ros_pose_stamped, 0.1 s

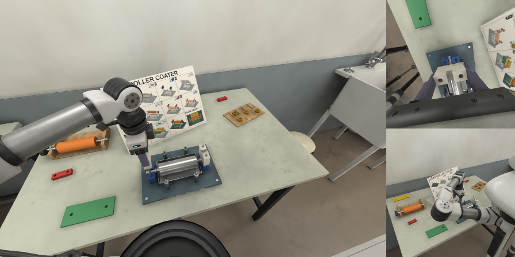R 579 52 162, 0 0 -100, 100 0 0, 68. Base. Head -15 45. Camera 248 -22 580, 68 -19 -71, -27 -96 0
pose: {position: {x: 0.5793, y: 0.0524, z: 0.1619}, orientation: {x: -0.708, y: -0.706, z: -0.001, w: 0.002}}
gripper: {position: 0.0676}
base: {forward: 0.0000, left: 0.0000, turn_left: 0.000}
head: {pan: -0.268, tilt: 0.788}

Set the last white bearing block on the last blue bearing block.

pose: {position: {x: 0.5794, y: 0.0524, z: 0.1568}, orientation: {x: -0.708, y: -0.706, z: -0.001, w: 0.002}}
gripper: {position: 0.0546}
